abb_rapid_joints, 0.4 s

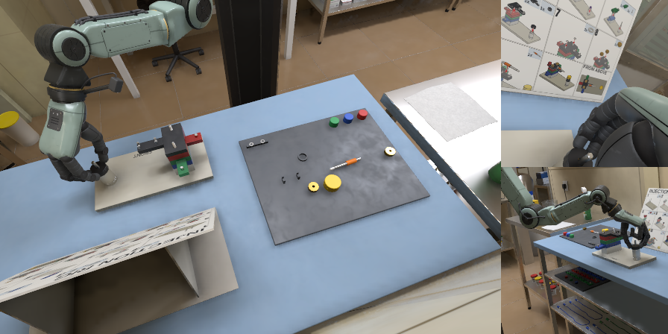R joints 23 22 86 9 -72 -14, 689 -204 87, 0 0 -100, 99 -15 0, 28, tips 18 32 148, 31 80 150, 8 79 149, -13 52 68. Torso joints 751. Base. Camera 936 246 600, -51 -14 -85, -20 98 -4
MoveAbsJ [22.9,22.4,85.9,9.0,-72.4,-13.9], vmax, fine, tool0;
g_MoveTo 27.9;
Set_thumb [18.2,32.2,148.3];
Set_index [31.3,79.7,149.8];
Set_middle [8.1,78.7,149.2];
Set_ring [-13.4,51.8,67.6];
Set_torso [751.5];
Set_base [0.0,0.0,0.0];

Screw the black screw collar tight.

MoveAbsJ [22.0,22.0,86.4,6.3,-71.8,-10.3], vmax, fine, tool0;
g_MoveTo 13.4;
Set_thumb [20.8,48.0,144.3];
Set_index [29.9,71.4,147.8];
Set_middle [8.0,71.8,147.0];
Set_ring [-13.3,52.2,67.6];
